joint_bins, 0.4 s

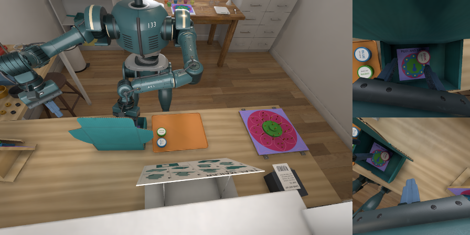R joints 69 53 -46 93 81 -103 -11, 515 -309 250, 17 17 -97, 69 -72 -1, 0. L joints 82 6 -91 83 67 -78 64, 501 -66 115, 29 -10 -95, -28 -96 1, 66. Torso joints 361. Base. Camera 929 102 774, -59 9 -80, 7 100 6

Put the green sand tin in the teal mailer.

128 128 128 128 128 128 128 0 129 180 125 185 123 120 168 152 128 128 128 128
